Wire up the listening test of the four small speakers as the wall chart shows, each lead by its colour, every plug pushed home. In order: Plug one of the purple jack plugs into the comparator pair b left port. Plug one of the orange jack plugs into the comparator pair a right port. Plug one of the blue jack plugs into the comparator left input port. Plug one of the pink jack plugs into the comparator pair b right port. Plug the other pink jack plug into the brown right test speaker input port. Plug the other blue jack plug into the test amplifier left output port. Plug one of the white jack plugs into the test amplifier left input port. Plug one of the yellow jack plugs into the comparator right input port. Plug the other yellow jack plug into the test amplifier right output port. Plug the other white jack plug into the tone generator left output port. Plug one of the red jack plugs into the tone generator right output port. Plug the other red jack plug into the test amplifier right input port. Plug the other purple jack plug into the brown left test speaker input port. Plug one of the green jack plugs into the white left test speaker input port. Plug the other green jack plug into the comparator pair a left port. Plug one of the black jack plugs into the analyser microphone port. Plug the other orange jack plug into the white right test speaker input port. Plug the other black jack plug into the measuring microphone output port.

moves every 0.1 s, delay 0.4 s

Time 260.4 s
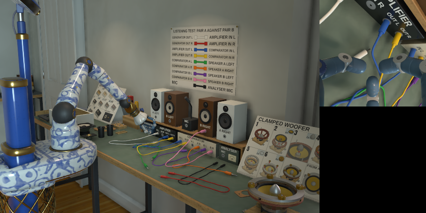C511 R487639748561577520563469429020t500482633i515509632m485509632e396535708

R501502500500501500500
hold
hold
hold
R503502500
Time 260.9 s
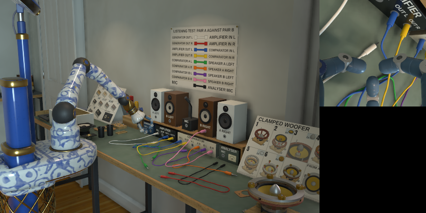C511 R483639749557581513559471425020t500482633i515509632m485509632e393536709

R506505500
R511510501500501501500
R514513501
R516517501500501500500
R517518501500502500500
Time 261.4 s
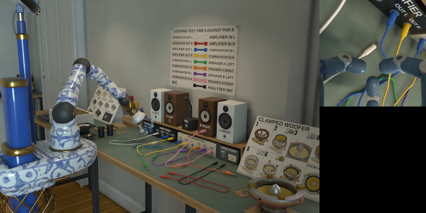C511 R484640749557581513558471424020t500482633i515509632m485509632e394537710

R515517501
R511514500
R506509500
R503505501
hold
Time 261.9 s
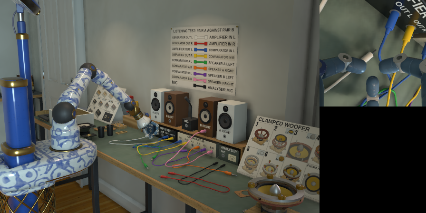C511 R492649749557582511556471423020t500482633i515509632m485509632e401544713

hold
hold
R499502499500501500500
R499505499
R499508499
R499510499500501500500
